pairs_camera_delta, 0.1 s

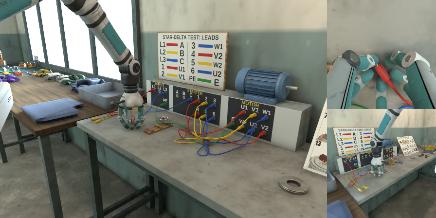R -135 69 1054, 1 95 30, 4 -30 95, 29, tips 0 -22 147, 21 -7 147, 13 18 146, -13 18 147, -21 -7 147. Camera 403, -1 -95 -31

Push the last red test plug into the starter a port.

position x=+0 y=+2 z=+1 rotation rx=+0.0 ry=-0.2 rz=+0.0 grip=+1 thumb thumb_x=+0 thumb_y=+0 thumb_z=+0 index index_x=+0 index_y=+0 index_z=+1 middle middle_x=+0 middle_y=+0 middle_z=+0 ring ring_x=+0 ring_y=+0 ring_z=+0 little little_x=+0 little_y=+0 little_z=+0
